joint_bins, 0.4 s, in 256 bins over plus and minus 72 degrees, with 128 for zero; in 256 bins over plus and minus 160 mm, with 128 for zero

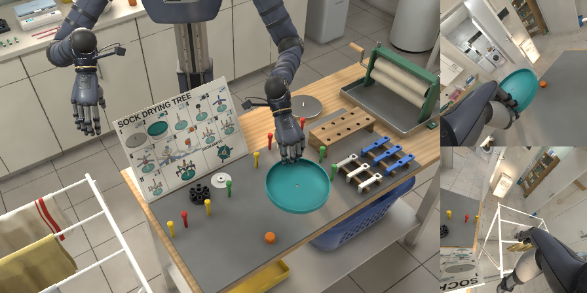R joints 35 38 -25 115 33 -94 35, 547 -238 1195, 0 0 -100, 100 0 0, 96, tips 15 -12 123, 21 106 124, 4 106 125, -13 107 122, -28 104 102. L joints 17 29 -18 96 5 -61 36, 608 308 1040, 20 5 -98, -95 -22 -20, 0, tips 15 -39 124, 21 -52 126, 3 -52 125, -12 -58 121, -28 -49 109. Torso joints 936. Base. Camera 1481 140 1984, -71 -2 -71, 2 100 -5

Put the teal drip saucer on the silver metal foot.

128 128 128 128 128 128 128 255 128 128 128 128 128 128 128 128 128 128 128 128 128 128 128 128 128 128 127 128 128 128 0 128 128 128 128 128 128 128 128 128 128 128 128 128 128 128 128 128 128 138
